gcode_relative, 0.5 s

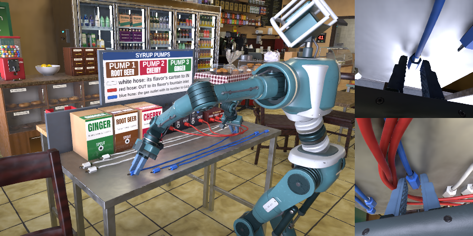R 431 -104 817, 14 -55 -82, 97 24 0, 21. L 383 627 817, 3 57 -82, -100 3 -2, 22. Base. Camera -480 1197 1326, 71 -65 -27, -68 -74 2

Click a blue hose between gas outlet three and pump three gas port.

T1 G91 G1 X1.3 Y0.1 Z2.9 A0.0 B0.0 C0.0 S0.4
T2 G91 G1 X0.0 Y-1.4 Z4.0 A0.0 B0.0 C0.0 S0.4
